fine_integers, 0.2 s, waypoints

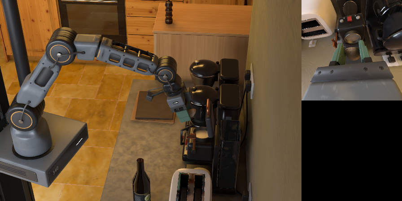R 595 177 315, 34 10 -94, -29 96 0, 38. Camera 1049 -1114 1377, -33 73 -59, 92 40 -2
59464,17748,31493,-4078,27553,710,3786

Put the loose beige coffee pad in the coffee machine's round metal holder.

59927,17936,30493,-4075,27551,708,3774
